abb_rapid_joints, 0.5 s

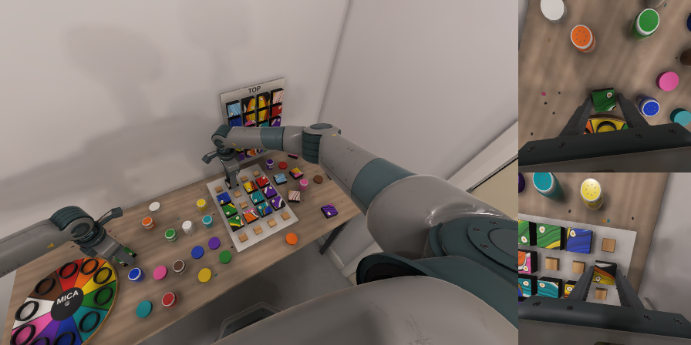R joints 65 20 -86 66 -110 76 133, 690 -128 856, -1 0 -100, 100 10 0, 49. L joints 59 52 -91 102 -115 70 2, 527 325 842, 0 0 -100, -79 -62 0, 62. Torso joints 863. Base. Camera 128 -28 1584, 59 -25 -77, -39 -92 0
T_ROB_R: MoveAbsJ [65.0,19.6,-85.9,66.4,-109.8,76.5,132.5], vmax, fine, tool0;
T_ROB_R: g_MoveTo 49.2;
T_ROB_L: MoveAbsJ [59.5,52.4,-91.0,101.9,-114.5,69.8,2.1], vmax, fine, tool0;
T_ROB_L: g_MoveTo 62.1;
Set_torso [863.5];
Set_base [0.0,0.0,0.0];

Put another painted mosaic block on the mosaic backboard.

T_ROB_R: MoveAbsJ [65.0,19.8,-86.1,67.1,-110.3,76.4,133.1], vmax, fine, tool0;
T_ROB_R: g_MoveTo 60.2;
T_ROB_L: MoveAbsJ [59.4,52.4,-91.0,101.7,-114.4,69.7,2.0], vmax, fine, tool0;
T_ROB_L: g_MoveTo 39.2;
Set_base [0.0,-0.1,0.0];
